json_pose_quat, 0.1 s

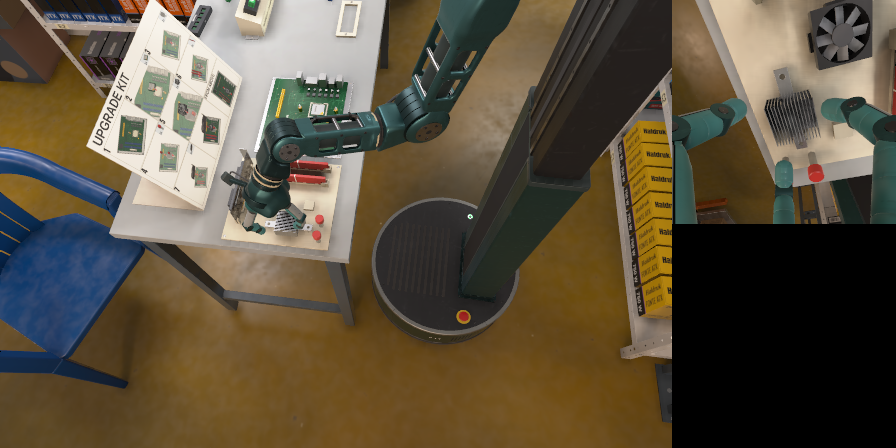R 439 205 64, 0 1 -100, -68 -73 -1, 74, tips 0 -45 152, 39 23 152, -39 23 152. Base. Camera 158 593 968, 15 -39 -91, -98 -18 -9
{"arm": {"position": [0.439, 0.205, 0.064], "rotation": [0.004, -0.931, 0.366, 0.000], "gripper": 0.074, "thumb": [0.000, -0.045, 0.152], "index": [0.039, 0.023, 0.152], "middle": [-0.039, 0.023, 0.152]}, "base": [0.000, 0.000, 0.000]}

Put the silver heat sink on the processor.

{"arm": {"position": [0.432, 0.201, 0.054], "rotation": [0.003, -0.932, 0.363, -0.001]}}
